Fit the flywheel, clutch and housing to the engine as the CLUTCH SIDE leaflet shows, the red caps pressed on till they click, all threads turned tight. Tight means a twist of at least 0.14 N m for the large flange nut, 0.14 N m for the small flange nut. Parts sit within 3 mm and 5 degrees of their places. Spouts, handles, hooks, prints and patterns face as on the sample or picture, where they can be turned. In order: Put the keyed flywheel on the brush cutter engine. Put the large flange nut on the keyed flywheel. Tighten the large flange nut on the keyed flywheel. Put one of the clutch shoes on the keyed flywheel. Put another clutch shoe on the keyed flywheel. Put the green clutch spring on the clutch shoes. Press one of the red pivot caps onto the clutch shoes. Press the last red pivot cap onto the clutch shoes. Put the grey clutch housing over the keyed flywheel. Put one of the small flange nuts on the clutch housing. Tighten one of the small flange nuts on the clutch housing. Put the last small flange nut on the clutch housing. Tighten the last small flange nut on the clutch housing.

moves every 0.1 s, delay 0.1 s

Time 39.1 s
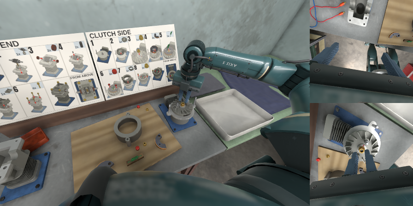C545 R534596347499600500592501461018e601548313 L400551257500600499593501538110e372529196

R500505500500450500500
R500509500500460500500e500500500
R500512500500477500500e500500500
R500511500500492500500
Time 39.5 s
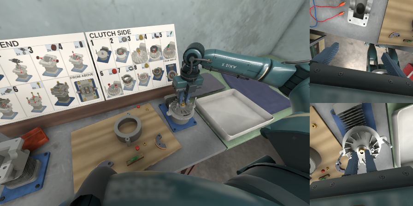C545 R534598347499600500596501529018e601548313 L400551257500600499593501538110e371528196

R501507500
hold
hold
hold
R500500500500500500481
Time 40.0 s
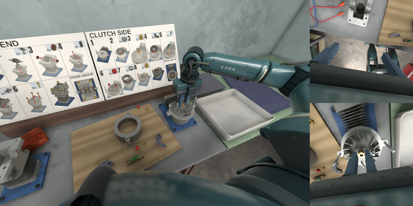C545 R535601347499600500595501532018e602548312 L400551257500600499593501538110e372528196

hold
hold
hold
R499500500500514500500
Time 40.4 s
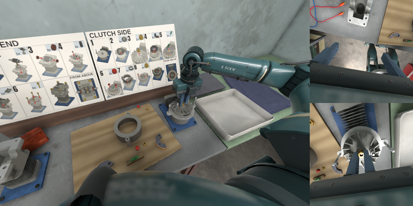C545 R535601347499600500595501532013e602548312 L400551257500600499593501538110e372528196

R499500500500537500500
R499500500500553500500
R499500500500558500500
R499500500500559500500
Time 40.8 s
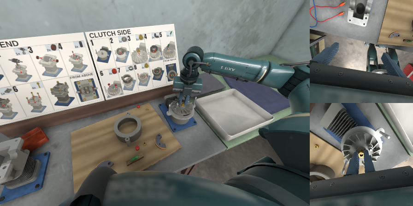C545 R535601347499600500596501473013e601549312 L400551257500600499593501538110e371528196

R499500500500559500500e499498501
R499500500500558500500
R499500500500558500500
R499500500500559500500
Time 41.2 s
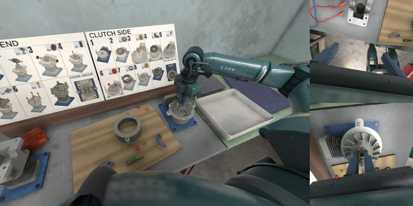C545 R535601347500600500539500408013e601549312 L400551257500600499593501538110e371528196

R499500500500559501500
R499500500500559501500
R499500500500559500500
R499500500500559500500e499498501
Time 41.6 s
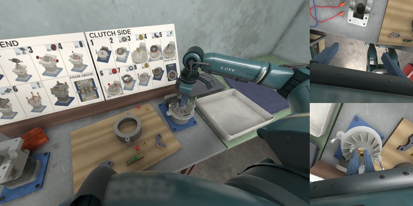C545 R535601347500600500452500412013e601550312 L400551257500600499593501538110e371528196

R499500501500559501500
R499500501500558500500
R499500501500558500500
R499500501500559500500
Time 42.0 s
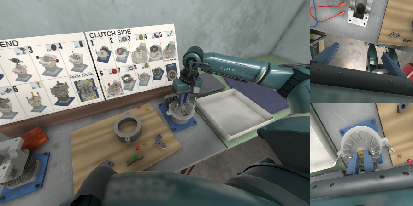C545 R535601347500600500402500482013e601550312 L400551257500600499593501538110e371528196

R499500501500559500500
R499500501500559500500
R499500501500559500500e501497500
R499500501500559500500
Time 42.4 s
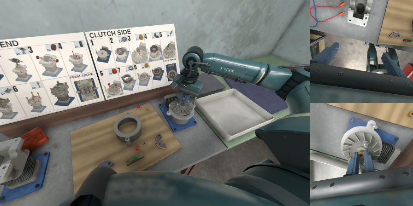C545 R535601347500600500425500566013e601551312 L400550257500600499593501538110e371528196

R499500501500559500500
R499500501500554500500
R499500500500547500500
R499500500500532500500
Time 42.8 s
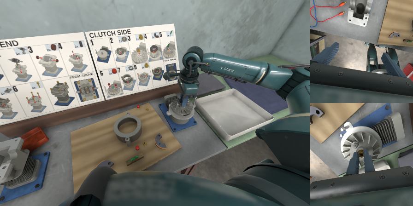C545 R535601347499600500499500600013e601550312 L400550257500600499593501538110e371528196

R499500500500514500500
hold
hold
R499495500500500500510
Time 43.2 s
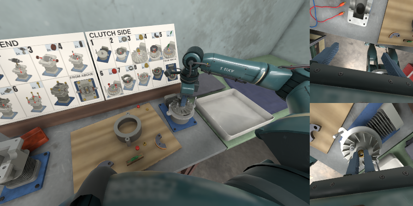C545 R535601347499600500520500598013e601551312 L400550257500600499593501538110e371528196

R499491500500496500505
R500486500500475500500
R501488500500453500500
R501494501500443500500
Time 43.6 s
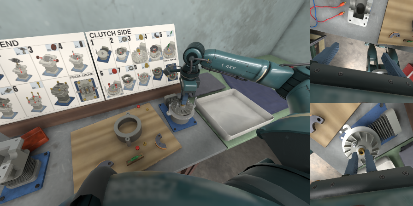C545 R534597347499600500494500600018e601550313 L400551257500600499593501538110e372528196

R500498500500441500500
R500500500500441500500
R500500500500441500500e499496501
R500500500501442500500
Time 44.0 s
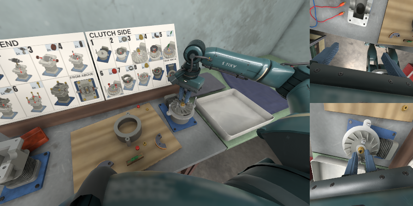C545 R535596347499600499418500558018e601550313 L400551257500600499593501538110e372528196

R500500500501442500500
R500500500500441500500
R500500500500441500500
R500500500500442500500
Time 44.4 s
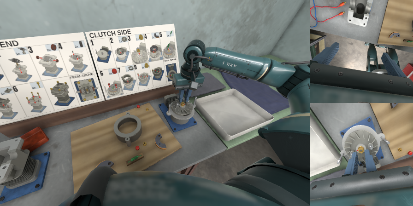C545 R534596347499600500404499472018e601549313 L400551257500600499593501538110e371528196

R500500500500441500500
R500500500500441500500e499497501
R500501500500441500500
R500500500500441500500
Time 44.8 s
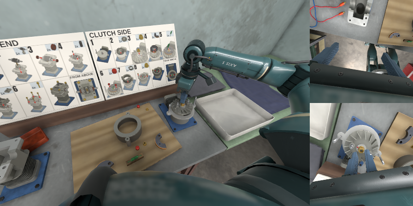C545 R534595347499600500462500408018e601548313 L400550257500600499593501538110e372528196

R500500500500442500500
R500500500500441500500
R500500500500441500500
R500500500500441500500e502496499
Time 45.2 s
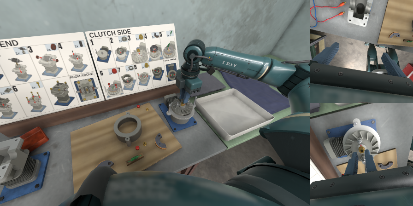C545 R534596347499600500548500413018e601548313 L400550257500600499593501538110e372528196

R500500500500442500500
R500500500500442500500
R500501500500442500500
R500504500500449500500
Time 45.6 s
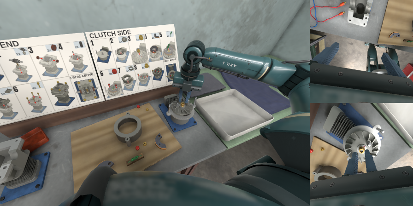C545 R534596347499600500598501483018e601548313 L400551257500600499593501538110e372529196

R500509500500460500500
R500512500500477500500
R500512500500492500500
R500508499
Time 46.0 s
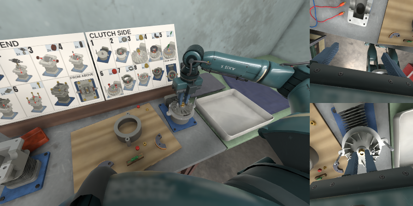C545 R534600347499600500595501532018e601549312 L400551257500600499593501538110e372529196

hold
hold
hold
R500499501500500500482
hold
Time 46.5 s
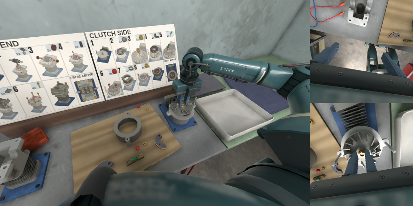C545 R534602347499600500595501532018e601550312 L400551257500600499593501538110e372529196

R499500500
hold
R499500500500513500500
R499500500500535500500
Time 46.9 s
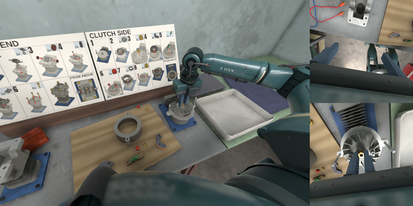C545 R535602347500600500595501532014e601550312 L400551257500600499593501538110e371529196

R499500500500550500500
R499500500500555500500e499498501
R499500500500556500500
R499500500500556500500
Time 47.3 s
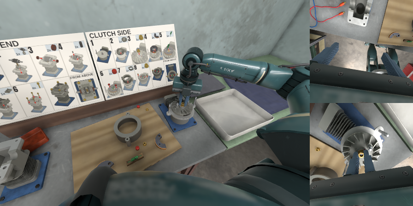C545 R535601347500600500594500467013e601549312 L400551257500600499593501538110e371529196

R499500500500543500500
R499500500500520500500
hold
hold
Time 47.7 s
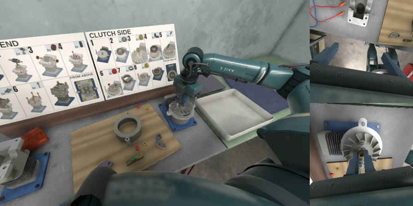C545 R535601347499600500559500419013e601550312 L400551257500600499593501538110e371529196

R499500500500517500500
R499500500500535500500
R499500500500541500500
R499500500500538500500
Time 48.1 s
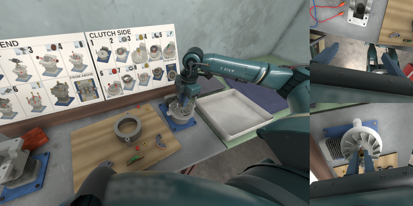C545 R535601347499600500536500407013e601550312 L400551257500600499593501538110e371529196

R499500500500524500500
hold
hold
hold
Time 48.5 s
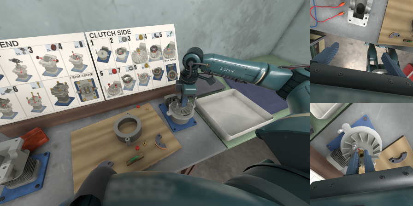C545 R535601347499600500500500400013e601551312 L400551257500600499593501538110e371529196

R499499500500517500500
R499499500500535500500
R499499500500540500500e501497500
R499499500500538500500
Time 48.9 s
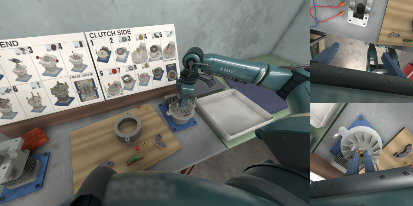C545 R535601347499600500474500403013e601551312 L400551257500600499593501538110e371528196

R499499500500524500500
R499499500500509500500
hold
hold
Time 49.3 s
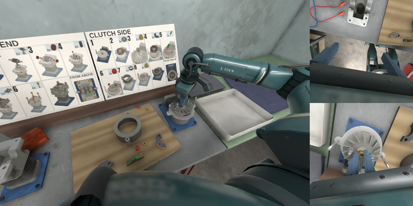C545 R535601347499600500442500419014e601550312 L400551257500600499593501538110e371528196

R499499500500501500510
R499499500500501500505
R500500500
hold
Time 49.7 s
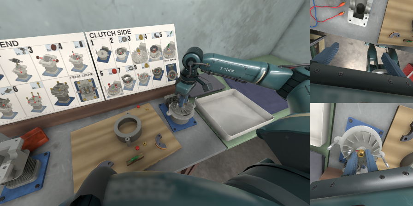C545 R534601347499600500441500419023e601550312 L400551257500600499593501538110e372528196

R501500500
R500496500
R500491499
R497481496500502500500
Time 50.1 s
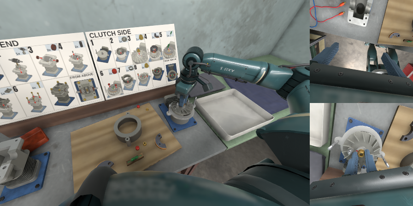C545 R535601347499600500441500419019e601550312 L400551257500600499593501538110e372528196

R491475489500506500500
R478483474500513500500
R467497460500519500522
R464510454500522500500
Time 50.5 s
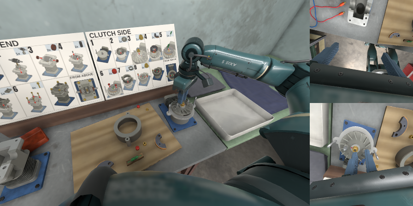C545 R529592341499600500433500426019e599548314 L400551257500600499593501538110e371529196

R464519455500522500500
R466527458499521500500
R469533461499519500500e471520511
R475539468500516500500e475521507
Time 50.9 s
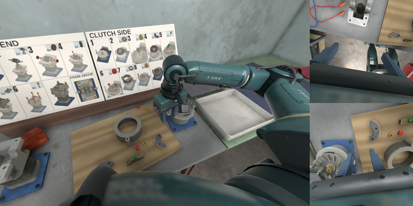C545 R514600321500600500413500451041e588554320 L400551257500600499593501538110e372528196

R482541477500511501500
R490531488499506501500
R497517496
R499506500
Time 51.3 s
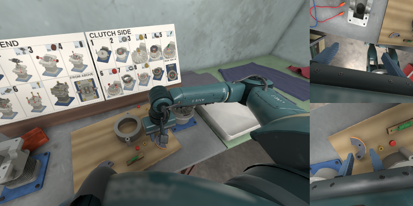C545 R505616311500600500406500467041e579563322 L400551257500600499593501538110e372528196

hold
R500500500
hold
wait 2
R501504500
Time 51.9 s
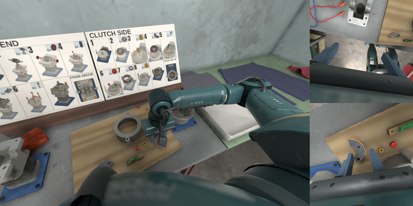C545 R505618310500600499405500467041e579564321 L400551257500600499593501538110e372529196

R501509500
R500512500
R500512500
R500508500
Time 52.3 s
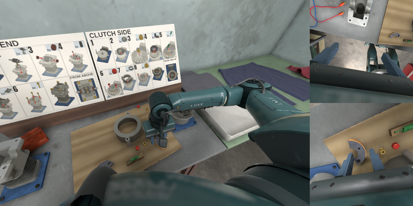C545 R505621311500600499405500467041e580566321 L400551257500600499593501538110e371529196

R500505500
hold
hold
R500500500501501500460
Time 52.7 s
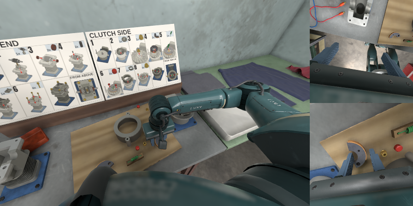C545 R505624311500600499405500467041e580567320 L400551257500600499593501538110e372529196

hold
R500500500500500500500
hold
hold
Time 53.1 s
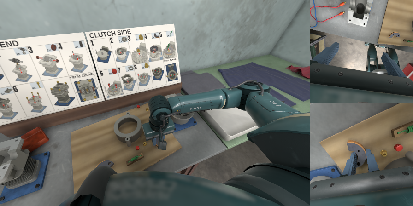C545 R505624311500600500405500468024e580567320 L400551257500600499593501538110e372529196

hold
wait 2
R500495500
R501489500
R502474502500498500500
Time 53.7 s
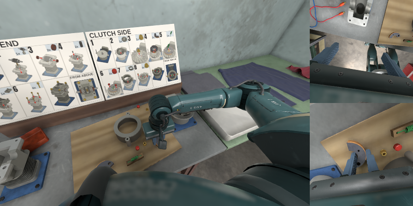C545 R505623310500600500405500468024e580566320 L400551257500600499593501538110e372528196

R504459505500495500500
R510451510500489500500
R516450517500482499500
R523456524500474499500
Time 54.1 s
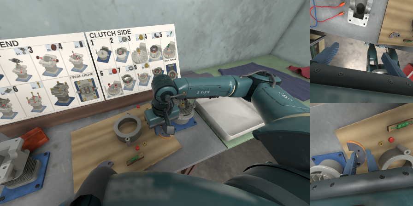C545 R509604314499600500410499456024e582559322 L400551257500600499593501538110e372529196

R529464530500468500500
R534474536500462500500
R537484539500458500500
R535497537500459500500
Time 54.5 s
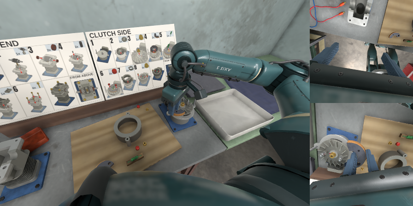C545 R522590328499600500444499417024e594549318 L400551257500600499593501538110e371529196

R531506532500463500500
R520509521500476500500
R509507509501489500500
R502504502
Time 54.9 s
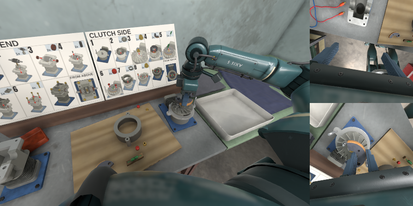C545 R533592340498600499485499401024e602548312 L400551257500600499593501538110e371529196

R500502500
hold
hold
R499502500
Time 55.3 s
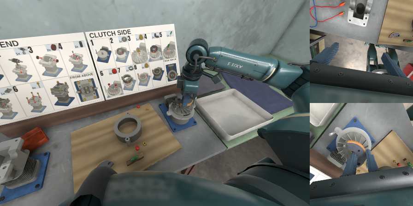C545 R534593340499600500487500401024e603548311 L400551257500600499593501538110e371528196

R499505500
R500508500
R500509500
R500510500
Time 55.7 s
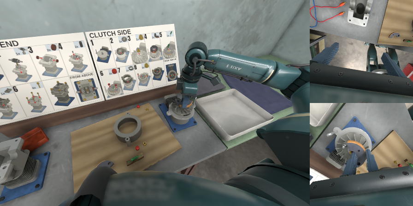C545 R534596340499600500486500401024e603549311 L400551257500600499593501538110e372528196

R500509500
R500507500
R500506499
hold
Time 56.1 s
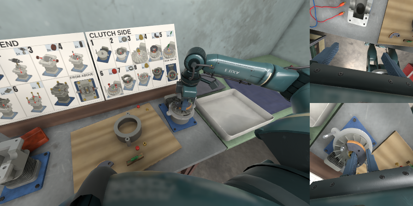C545 R534599340499600500486500401024e603550311 L400551257500600499593501538110e372529196

R500501500
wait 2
R500501500499499500510
R500501500499499500507
R500501500500500500500
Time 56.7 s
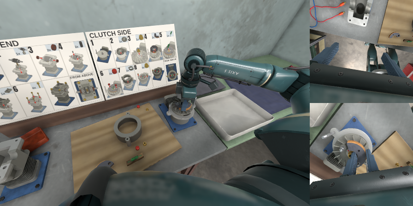C545 R534600340499600500487499401027e603551311 L400551257500600499593501538110e372529196

hold
R500498500
R500494500e502493500
R496486497500499500500e498493503
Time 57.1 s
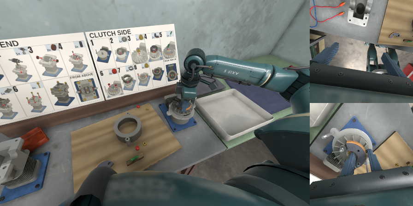C545 R534600340499600500487499401031e603551311 L400551257500600499593501538110e372528196

R488477493500497500500
R475479484500492500500
R460490474500488500500
R450502468500485500510
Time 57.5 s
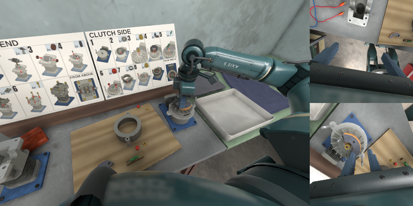C545 R528592336499600500493500400031e599548314 L400550257500600499593501538110e371528196

R448508466500484500500
R449512466500484500500
R450514467500485500500
R450515468500485500500e446508513
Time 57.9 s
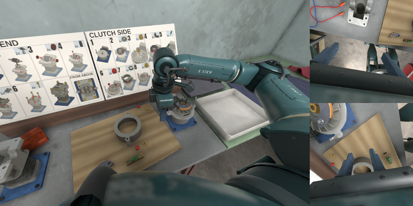C545 R505594321499600499517500401041e579552324 L400550257500600499593501538110e372528196

R450516467500485500500
R450518468500485501500
R450519468500485501500
R451520468500485500500
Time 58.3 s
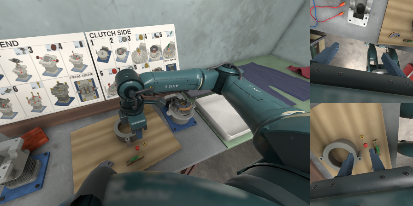C545 R483602307500600499539499408041e554557328 L400551257500600499593501538110e372528196

R451521468500485500500
R453522470500485501500
R456523472500487501500
R467520479500490500500
